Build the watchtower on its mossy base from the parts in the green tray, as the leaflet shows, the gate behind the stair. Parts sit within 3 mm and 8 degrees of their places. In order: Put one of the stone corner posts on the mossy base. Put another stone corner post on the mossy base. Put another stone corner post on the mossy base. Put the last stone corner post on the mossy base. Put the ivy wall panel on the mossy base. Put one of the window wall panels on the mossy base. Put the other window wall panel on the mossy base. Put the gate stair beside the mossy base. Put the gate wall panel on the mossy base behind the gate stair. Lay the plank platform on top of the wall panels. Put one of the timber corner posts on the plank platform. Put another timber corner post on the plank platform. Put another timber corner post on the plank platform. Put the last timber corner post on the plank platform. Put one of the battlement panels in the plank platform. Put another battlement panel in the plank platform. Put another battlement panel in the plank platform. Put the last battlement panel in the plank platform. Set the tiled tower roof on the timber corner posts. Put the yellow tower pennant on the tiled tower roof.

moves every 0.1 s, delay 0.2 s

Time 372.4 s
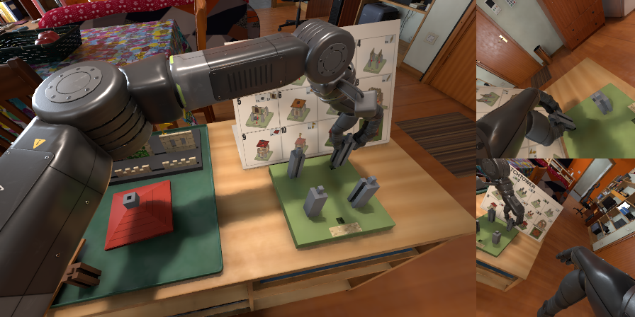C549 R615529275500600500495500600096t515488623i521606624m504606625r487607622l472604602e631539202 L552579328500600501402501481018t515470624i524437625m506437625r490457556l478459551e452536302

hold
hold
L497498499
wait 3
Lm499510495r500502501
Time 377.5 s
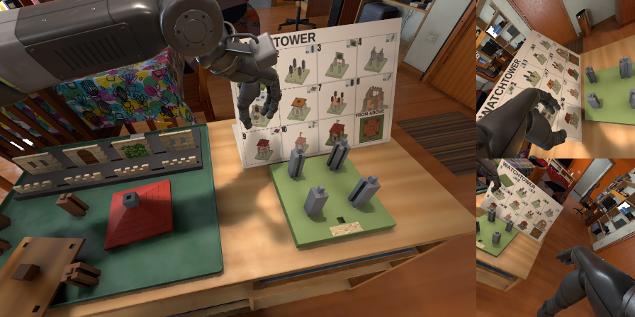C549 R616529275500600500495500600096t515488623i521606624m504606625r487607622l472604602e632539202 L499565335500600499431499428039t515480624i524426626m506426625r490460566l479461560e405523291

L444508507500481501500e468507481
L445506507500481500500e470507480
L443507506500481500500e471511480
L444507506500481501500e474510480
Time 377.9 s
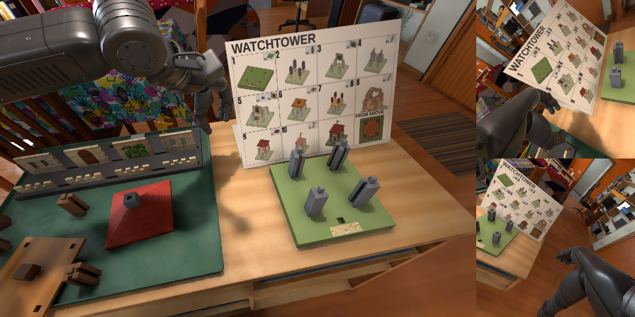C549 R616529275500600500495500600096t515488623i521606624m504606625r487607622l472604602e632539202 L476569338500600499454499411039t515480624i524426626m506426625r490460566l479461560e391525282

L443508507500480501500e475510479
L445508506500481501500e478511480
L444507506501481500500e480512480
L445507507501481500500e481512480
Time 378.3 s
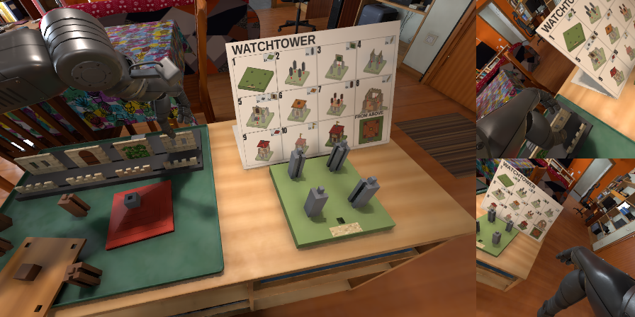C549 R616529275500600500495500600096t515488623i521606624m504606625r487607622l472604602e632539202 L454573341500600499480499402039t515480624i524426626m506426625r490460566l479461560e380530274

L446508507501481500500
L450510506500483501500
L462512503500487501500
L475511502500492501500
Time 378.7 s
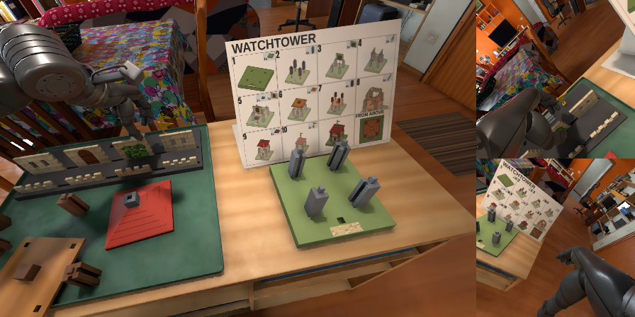C549 R616529275500600500495500600096t515488623i521606624m504606625r487607622l472604602e632539202 L431576344501600500506500400039t515480624i524426626m506426625r490460566l479461560e373535266

L487507501500496500500
hold
hold
hold
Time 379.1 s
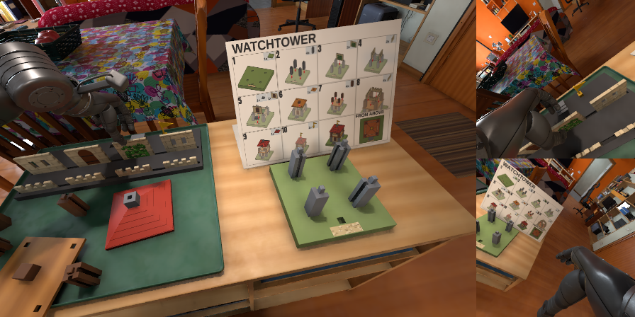C549 R616529275500600500495500600096t515488623i521606624m504606625r487607622l472604602e632539202 L422580345500600500516500401039t515480624i524426626m506426625r490460566l479461560e371538264

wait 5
L501499499
hold
hold
hold
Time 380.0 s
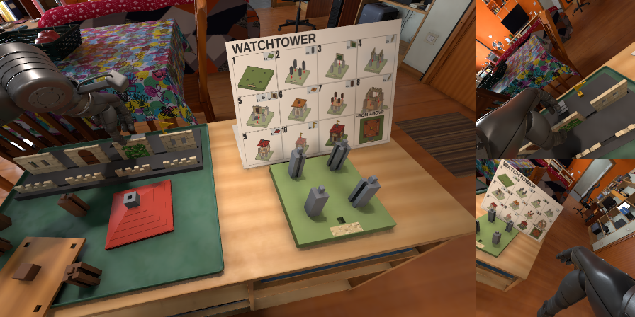C549 R616529275500600500495500600096t515488623i521606624m504606625r487607622l472604602e632539202 L423580345500600500516500401039t515480624i524426626m506426625r490460566l479461560e371538264

L500507499500499500500t500495500i500506499m500504500
L500514499
L500518499i500506500m500504500
L500514499501500500500t500496500i500504500m500504500
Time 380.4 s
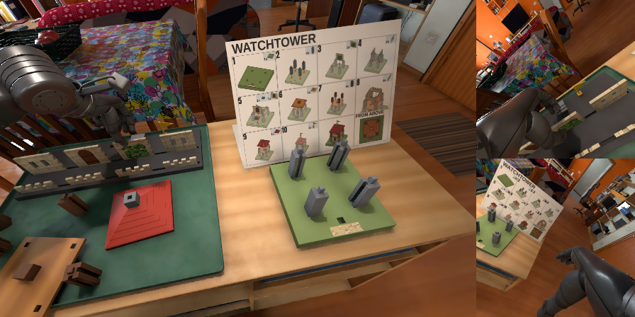C549 R616529275500600500495500600096t515488623i521606624m504606625r487607622l472604602e632539202 L423583345500600500517500402033t515477624i524430625m506429625r490460566l479461560e371538264

L500508499t500496500i500504500m500504500
Lm500504500
Lm500501500
Lt501492498i499505499m500503499r500500498l500499498
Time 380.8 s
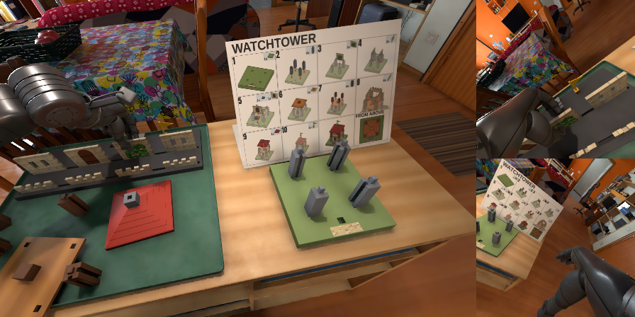C549 R616529275500600500495500600096t515488623i521606624m504606625r487607622l472604602e632539202 L423587345500600500517500402025t515473624i524434625m506433625r490460566l479461560e371540264

Lt500498500i499500500m500501500r499500500l500499500
Li500501500
Lt499499501i500502501m500503501r500500501l500500501
Lm500504501
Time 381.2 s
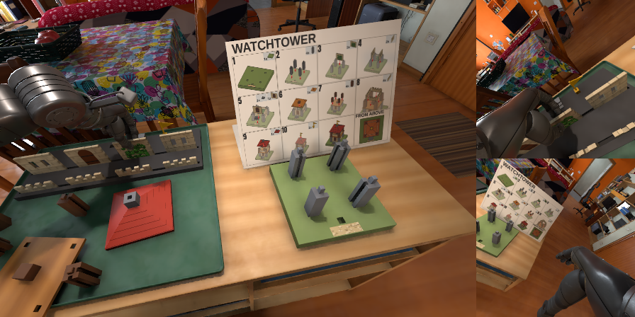C549 R616529275500600500495500600096t515488623i521606624m504606625r487607622l472604602e632539202 L423587345500600500517500402017t516469624i523437625m506435625r490460565l479460559e371540264

Lt500496500i500504500m500504500
Lt500495500i500506500m500505500
Lm500506500
Lt500496500i500505500
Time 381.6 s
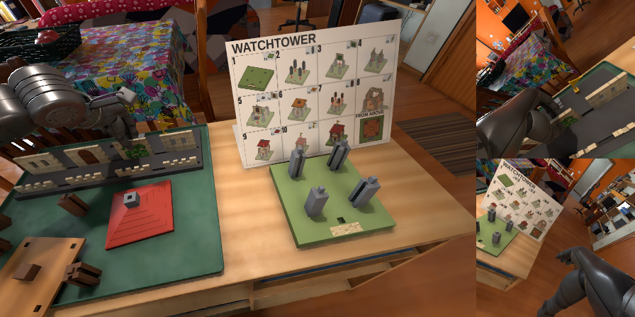C549 R616529275500600500495500600096t515488623i521606624m504606625r487607622l472604602e632539202 L423587345500600500517500402011t515466624i524441625m506440625r490460566l479460560e371540264

Lt500496500i500506500m500506500
Lt500497500i500504500m500506500
Lt500495499i499503499m500502499
L499500499t501488495i499505497m499504497r500500498l500500498
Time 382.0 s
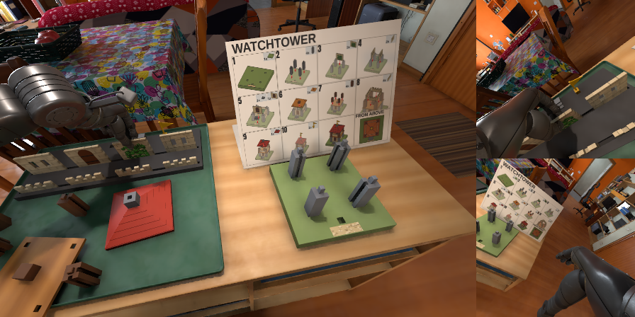C549 R616529275500600500495500600096t515488623i521606624m504606625r487607622l472604602e632539202 L423587345500600501517501402003t515464625i524446626m507446626r490460566l479460560e371540264

Lt502480492i498507496m499506495r500500497
L500497499i498509496m499508495l501500497
L500490499t502482493i498510496m500509496r500500497e500495500
L500486499r500500497l501499498e501493501
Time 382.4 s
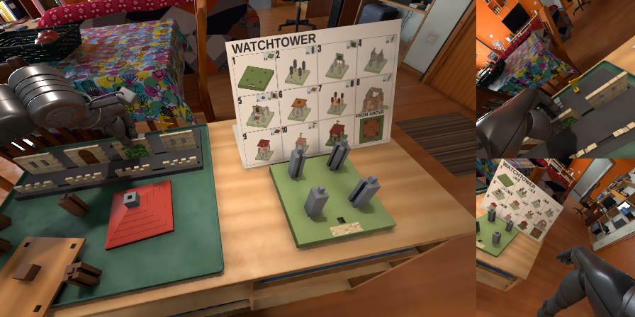C549 R616529275500600500495500600096t515488623i521606624m504606625r487607622l472604602e632539202 L423587345500600500517500402001t515462624i524446625m506445625r490460564l479460557e371540264

L499485499l500500498
L500489499r500500497l500500498
hold
Lm498509495r500500497l500499498
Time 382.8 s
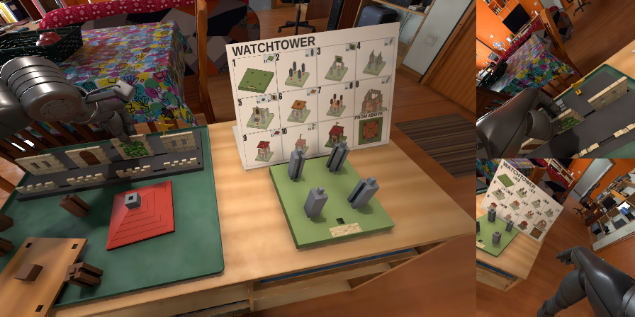C548 R616530275500600500495500600096t515488623i521606624m504606625r487607622l472604602e632539202 L423583346500600500517500402001t515462624i525446625m507445625r490460561l479460555e371538264

hold
hold
L512495495r499499498l500499498
L526492490
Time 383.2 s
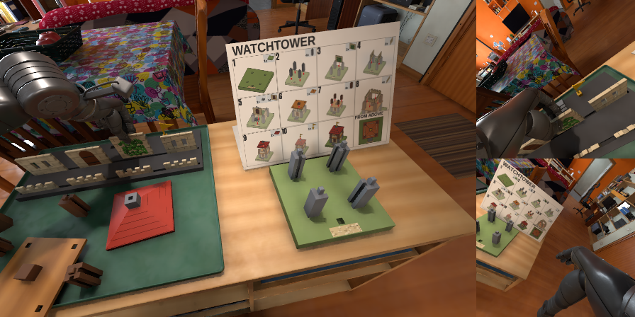C548 R616530275500600500495500600096t515488623i521606624m504606625r487607622l472604602e632539202 L423582346500600500517500402001t515462624i525446625m506446625r490460558l479459553e371538264

L540488486
L547487485500499501500t503482493r500498499e520481522
L551486483e526476525
L551486483e528478525
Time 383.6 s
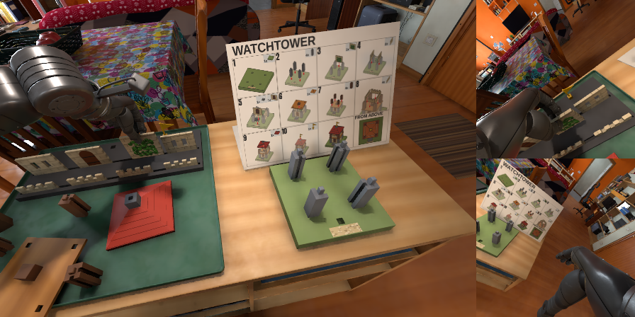C548 R616530275500600500495500600096t515488623i521606624m504606625r487607622l472604602e632539202 L435579342500600501517501402001t515462624i525446625m506446625r490459556l478458551e374536268

L551486482501499500500e532478525
L550486483
L551485483
L550487485
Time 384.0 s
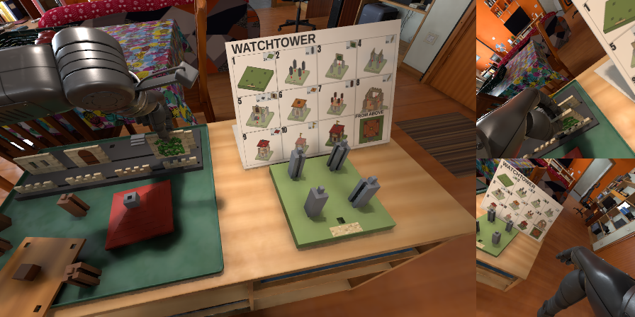C549 R616529275500600500495500600096t515488623i521606624m504606625r487607622l472604602e632539202 L456573334499600502519502402001t515462624i525446625m506446625r490457556l478458551e385526278

L552486487500499500500e547479521
L552486489500499501500e551478518
L552485491e552481515
L552486493e551485512
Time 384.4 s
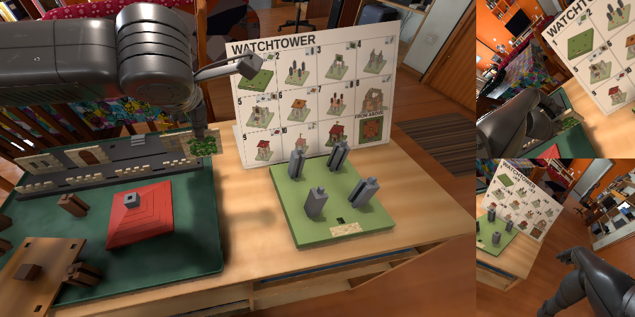C549 R616529275500600500495500600096t515488623i521606624m504606625r487607622l472604602e632539202 L480567328498600502520502402001t515462624i525446625m506446625r490457556l478458551e407515289

L552486496e551489510
L551486498501499500500e553489506
L552486498
L553486498
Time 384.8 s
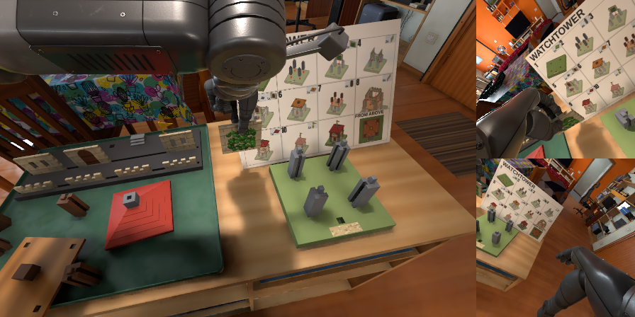C549 R616529275500600500495500600096t515488623i521606624m504606625r487607622l472604602e631539202 L499562327497600502520502402001t515462624i525446625m506446625r490457556l478458551e423511292

L553486498
L551488499501499500500
L550491499
L546497498e550510494
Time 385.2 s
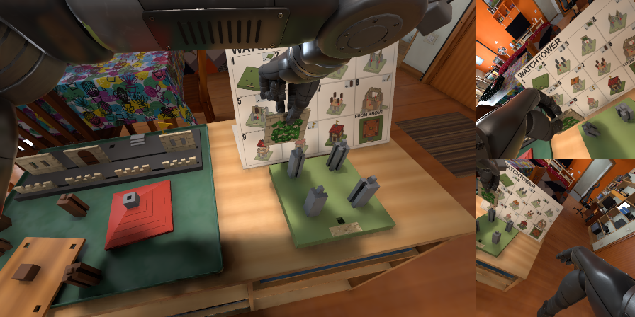C549 R616529275500600500495500600096t515488623i521606624m504606625r487607622l472604602e631539202 L523557326496600502521503402001t515462624i525446625m506446625r490457556l478458551e451509292

L533505498i497510496e536516499
L519511499e522513500
L507509500e510507500
Le505503500
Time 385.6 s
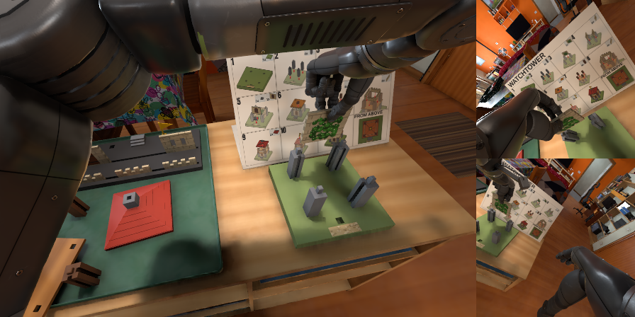C548 R615530275500600500495500600096t515488623i521606624m504606625r487607622l472604602e631539202 L537558326496600502522503402001t515462624i524446625m506446625r490457556l478458551e464512291

hold
L498498498501500500500
hold
hold
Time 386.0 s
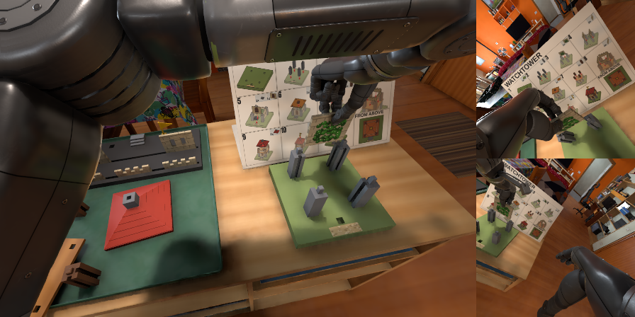C549 R615529275500600500495500600096t515488623i521606624m504606625r487607622l472604602e631539202 L539559326496600503522504402001t515462624i524446625m506446625r490457556l478458551e466513291

L499499500i497511496m500508496r500502501
hold
hold
Lr500502501
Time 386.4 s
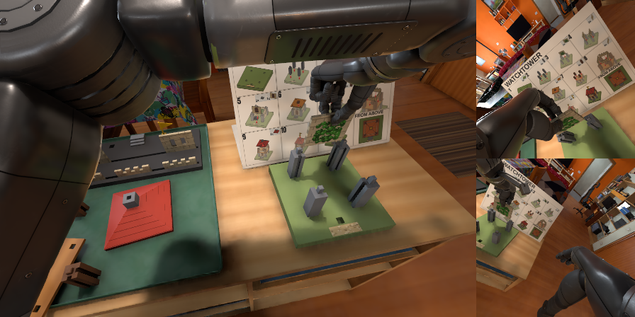C549 R615529275500600500495500600096t515488623i521606624m504606625r487607622l472604602e631539202 L539559326496600503522504403001t515462624i524446625m507446625r490458556l478458551e466513290

hold
Lr500502501
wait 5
L498499499
hold
hold
hold
L497499499500500498500
L496501499501501496500
L497505499
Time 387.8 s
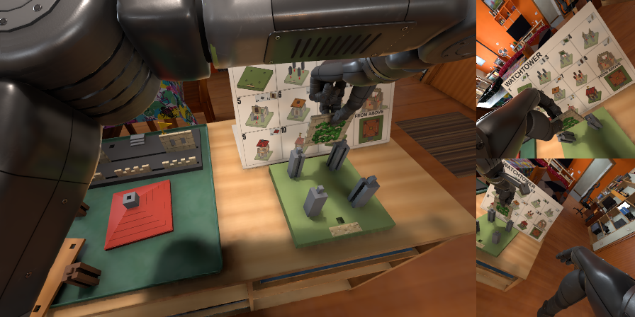C549 R615529275500600500495500600096t515488623i521606624m504606625r487607622l472604602e631539202 L539559326496600503522504403001t515462624i524447626m507446625r490461558l478458551e466513291

L499509499
L499511499
L499510499
L499506499
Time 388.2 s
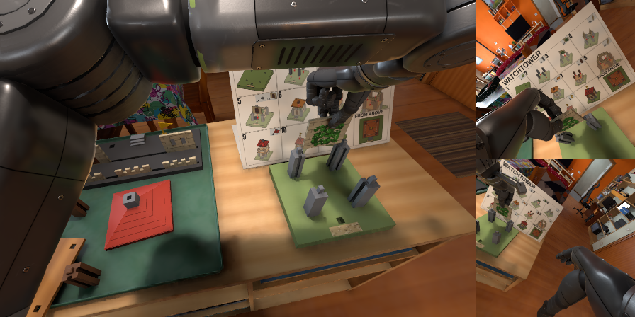C549 R615529275500600500495500600096t515488623i521606624m504606625r487607622l472604602e631539202 L538562326500600504521504402001t515462624i524447626m507446625r490461558l478458551e464514292

hold
hold
hold
hold
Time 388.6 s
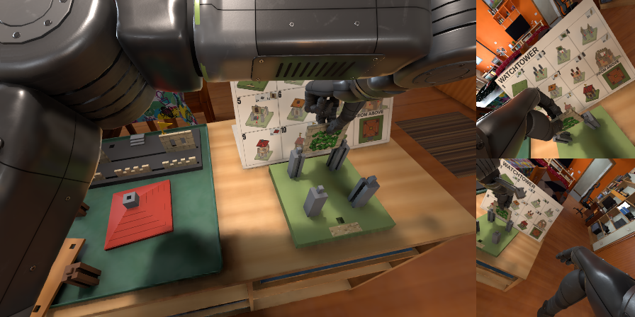C549 R615529275500600500495500600096t515488623i521606624m504606625r487607622l472604602e631539202 L538565326500600504521504402001t515462624i524447626m507446625r490461558l478458551e464516293

L498510499e501511506
L498522499e502521509
L499531500
L499531500e501525509
L499529499e501528509
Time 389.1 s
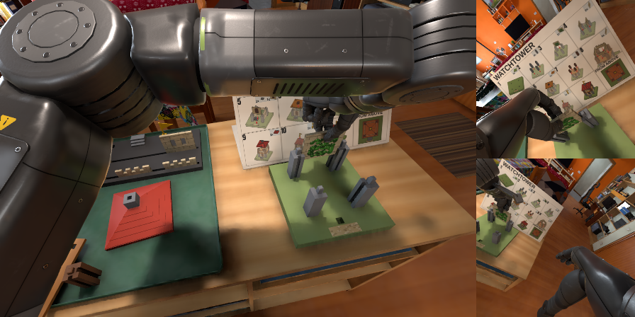C548 R615530275500600500495500600096t515488623i521606624m504606625r487607622l472604602e631539202 L538573326500600504521504402001t515462624i524447626m507446625r490461558l478458551e464523296

L499523499
L499512499
hold
hold
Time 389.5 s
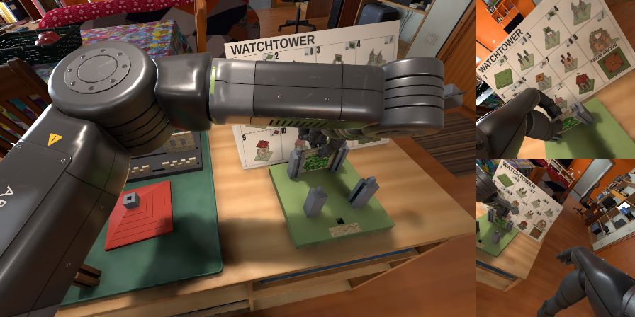C548 R615530275500600500495500600096t515488623i521606624m504606625r487607622l472604602e631539202 L538583326499600504521504402001t515462624i524447626m507446625r490461558l478458551e464531298

hold
Lt502486495i498508497m499506497
L499497499t501495499i499503499m500502499
Lt500501500i500499500m500499500
L499497499t500501500i500499500m500499500
L499497499t500502500i500498500m500498500
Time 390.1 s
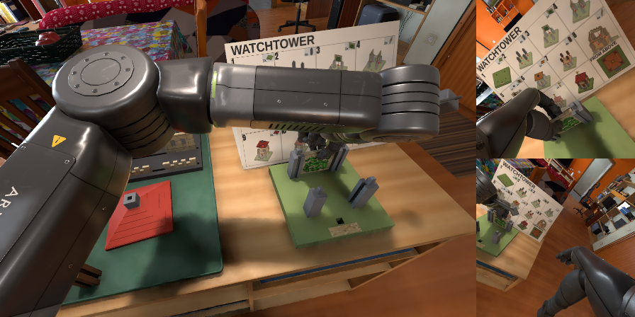C548 R615530275500600500495500600096t515488623i521606624m504606625r487607622l472604602e631539202 L538583326499600504521504402001t515462624i524446626m507445625r490461558l478458551e464531299

L499495500t500502500i500498500m500498500
L497486500t500506500i500493500m500494500r500500501l500501501
L492476501t500507500i500491500m499492500r500500502l500501504
L479469504t500505500r500499505l500501503
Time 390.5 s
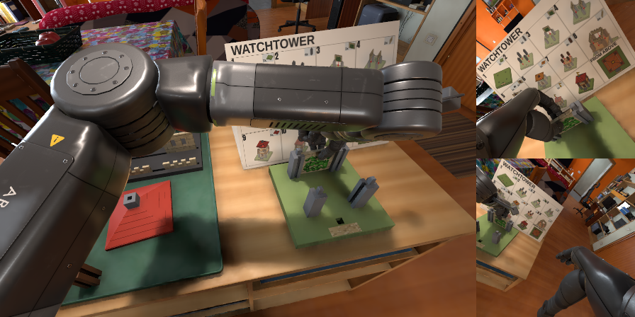C548 R615530275500600500495500600096t515488623i521606624m504606625r487607622l472604602e631539202 L538582326499600504521504402007t515465624i524444626m507443625r490461558l478458551e464530298

L466469508499500500500l501501506
L454479512r500500503e457490505
L449492514499501500500r500500502e451496505
L446501514499501500500r500500502l500500502e450502504
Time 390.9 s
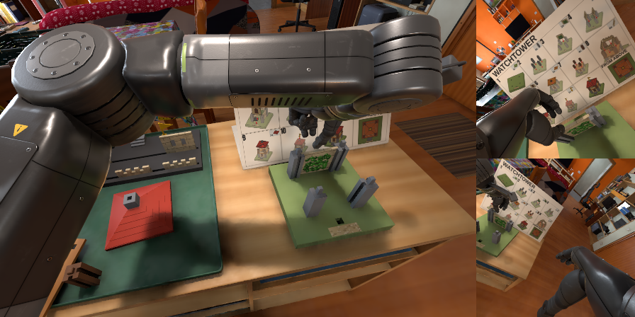C548 R615530275500600500495500600096t515488623i521606624m504606625r487607622l472604602e631539202 L531572328500600504521504402020t515471624i524435626m507435625r490461562l478460555e456525299

L447502514499501500500e450504501
L447505513l500501501e451508499
L447506514499501500500r500499501e451509496
L447506515e453509493
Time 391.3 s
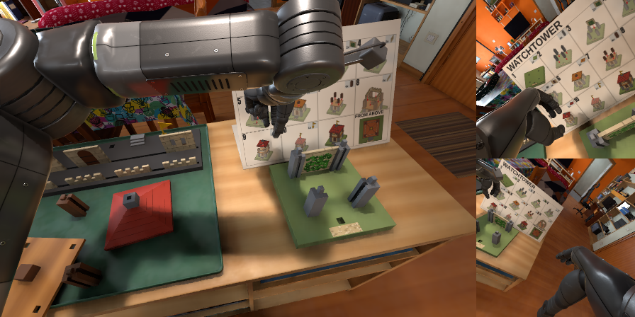C549 R616529275500600500495500600096t515488623i521606624m504606625r487607622l472604602e631539202 L510570334500600503520503402021t515471624i524435626m507435625r490461565l479460559e436525300

L446504515r500499501e453510490
L446505513499501500500e455510487
L447505513e458510485
L447504514e460510483
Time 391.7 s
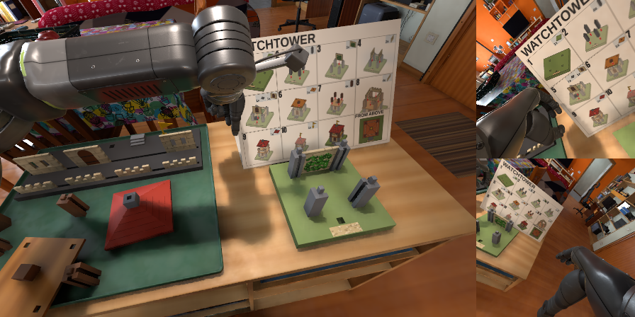C549 R616529275500600500495500600096t515488623i521606624m504606625r487607622l472604602e632539202 L486573340500600502519502402021t515471624i524435626m507435625r490460566l479461559e410529296

L448506514499500500500e463511482
L450506514499501500500
L454507512
L464510509
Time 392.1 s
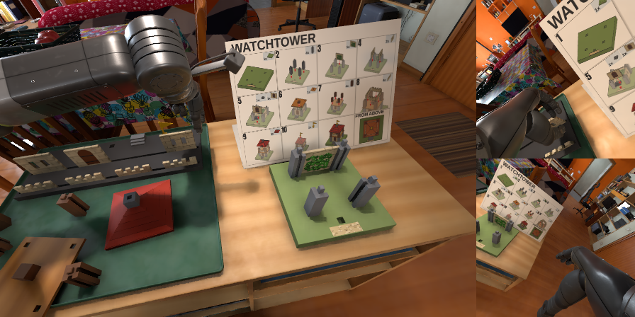C549 R616529275500600500495500600096t515488623i521606624m504606625r487607622l472604602e632539202 L467575346500600501518500402021t515471624i524435626m507435625r490460566l479461559e398532290

L475510506
L488506502
L496502500
hold
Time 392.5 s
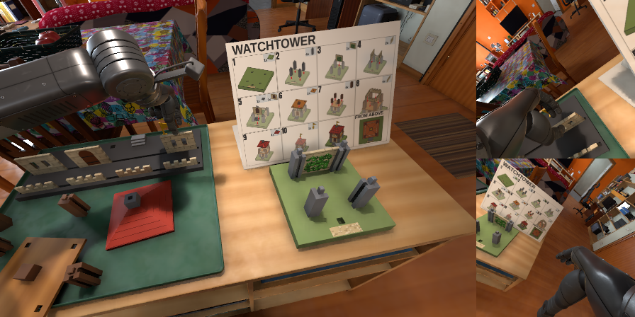C549 R616530275500600500495500600096t515488623i521606624m504606625r487607622l472604602e632539202 L452580350500600500517500402021t515471624i524435626m507435625r490460566l479461559e388538284

hold
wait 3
L500507499
L501514499
L500518499
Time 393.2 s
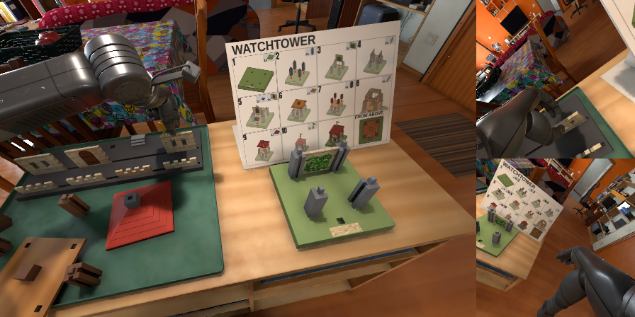C549 R616530275500600500495500600096t515488623i521606624m504606625r487607622l472604602e632539202 L452580350500600500517500402021t515471624i524435626m507435625r490460566l479461559e388538284

L500514499
L499509499
L499502499500501500500
hold
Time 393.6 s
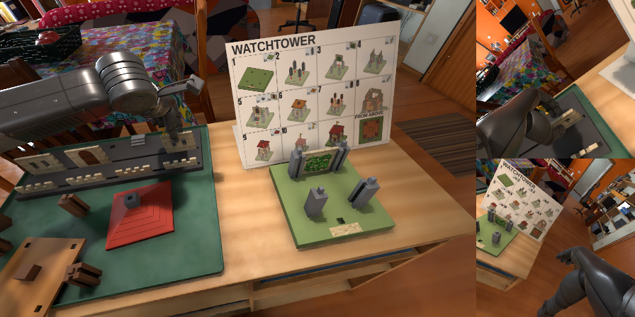C549 R616530275500600500495500600096t515488623i521606624m504606625r487607622l472604602e632539202 L452587350500600500517500402021t515471624i524435626m507435625r490460566l479461559e388541284

hold
hold
Lt500495500i500507500m500505500
hold
Lt500495500i500507500m500505500
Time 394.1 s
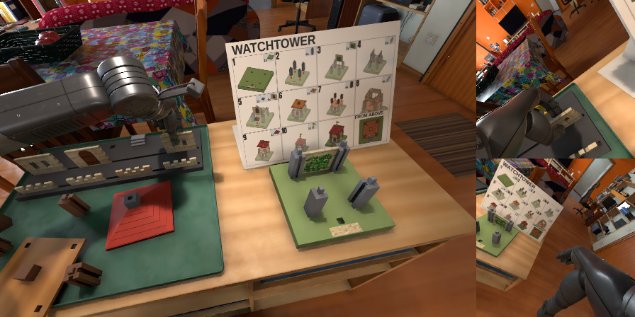C549 R616530275500600500495500600096t515488623i521606624m504606625r487607622l472604602e632539202 L452587350500600500516500401021t515471624i524435626m507435625r490460566l479461559e388541284

Lt500495500i500507499m500506500
Lt500496500i500507500m500506500
Lt500495500i500507500m500506500
Lt500500499i499501500m500506500
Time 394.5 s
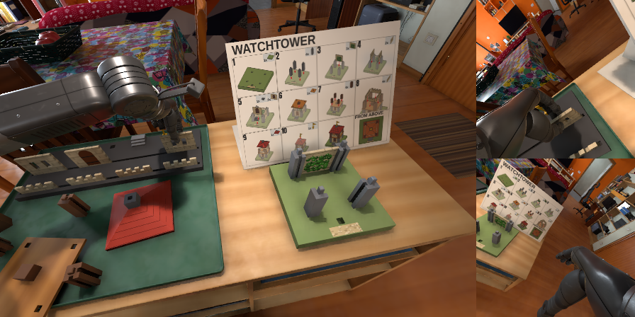C549 R616530275500600500495500600096t515488623i521606624m504606625r487607622l472604602e632539202 L452587350500600500517500401005t515464625i524445626m507444626r490460566l479461559e388541284

Lt500495498i498504498m500502499
Lt501487495i498506497m499504497r500500498l500499498
Lt502478492i498507496m499505495r500500497l501500497
L499496499
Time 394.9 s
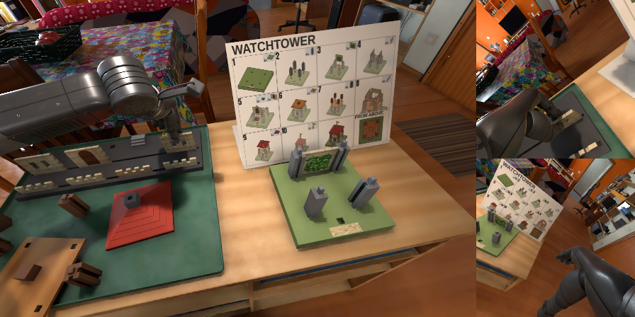C549 R616530275500600500495500600096t515488623i521606624m504606625r487607622l472604602e632539202 L452587350500600500517500401003t515466625i523449626m507447626r490460566l479461559e388541284

L499491499t502478492i498509496m500506497r500500497l501499497e503493501
L500486499t502481493i498511495r500500497l501500497
L500485499500500500500m499508497
L499488499i497512495r500500497l500500498
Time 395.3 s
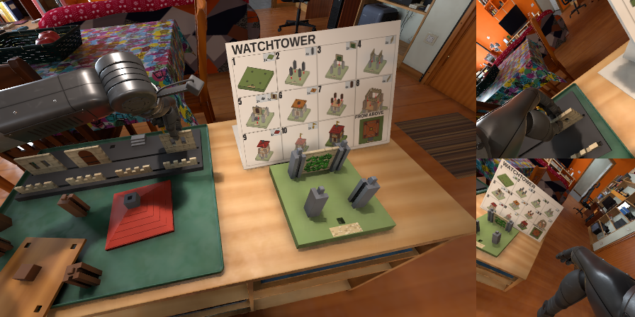C549 R616529275500600500495500600096t515488623i521606624m504606625r487607622l472604602e632539202 L452584350500600500517500401001t515462624i524446626m507446625r490460562l479460555e388539284

L499493500
hold
Lm500509495r499499498l500499498
hold
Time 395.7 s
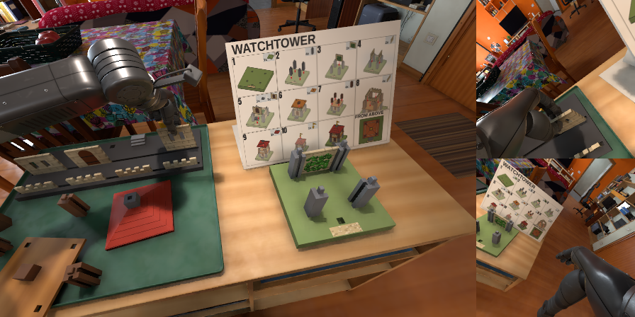C549 R616529275500600500495500600096t515488623i521606624m504606625r487607622l472604602e632539202 L452582350500600500517500401001t514462624i525447626m506446625r491460559l479460553e388538284

L501499498
L511495495500505500500m499509496r500499499l500499499
L524490491501510500500
L537485487501516500500
L544482484501519500500t503482493r500499499e516490510
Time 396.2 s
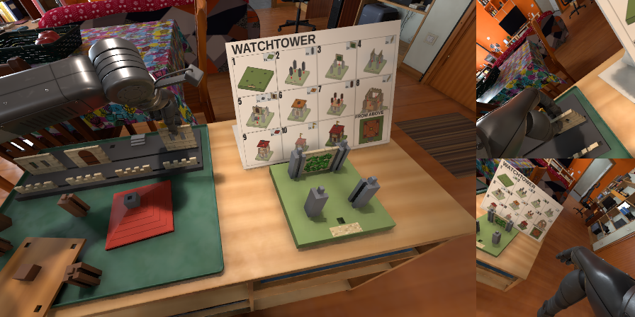C549 R616529275500600500495500600096t515488623i521606624m504606625r487607622l472604602e632539202 L454581350500600500514500401001t514462624i525447626m507446625r490459557l479459552e389538284

L546481483501520499500e517489510
L546481483501519499500e519491511
L547482483501520499500e523490512
L546481483501520500500
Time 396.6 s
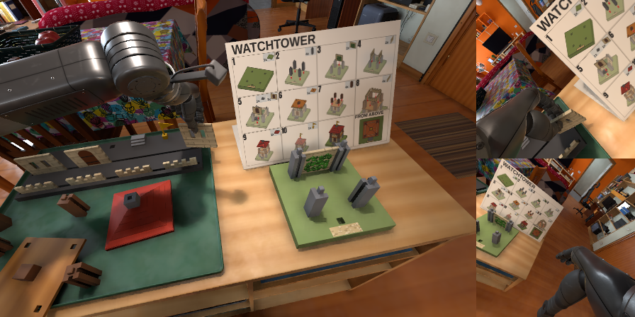C549 R616529275500600500495500600096t515488623i521606624m504606625r487607622l472604602e632539202 L470575344500600501490501401001t515462624i525447626m507446625r490458556l478459551e394534288

L545482483501520500500
L545481483501520499500
L546482483501520499500
L547482483501520499500e531491510
